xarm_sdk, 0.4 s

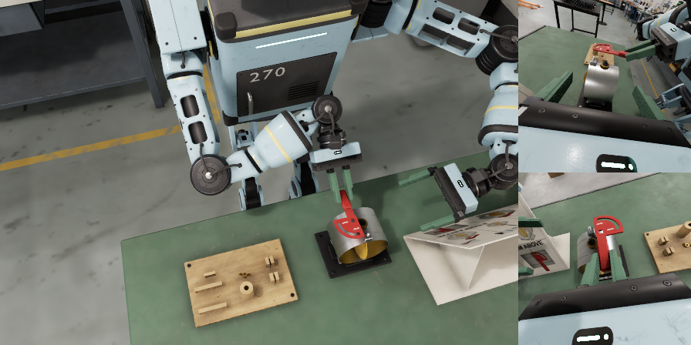R 433 42 187, 81 -1 -59, -1 -100 1, 19. L 500 192 190, -1 -96 -29, -100 1 1, 109. Base. Camera 882 -265 1097, -53 12 -84, 26 97 -2
right.set_servo_cartesian([433.2, 42.0, 186.7, 178.8, -54.2, 0.6])
right.set_gripper_position(148)
left.set_servo_cartesian([500.4, 191.7, 190.2, 178.9, -72.9, -89.6])
left.set_gripper_position(843)
base.move(0.0, 0.0, 0.0)

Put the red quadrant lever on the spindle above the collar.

right.set_servo_cartesian([433.5, 60.1, 183.8, 178.8, -54.2, 0.6])
right.set_gripper_position(0)
left.set_servo_cartesian([500.3, 191.5, 190.2, 178.9, -72.9, -89.6])
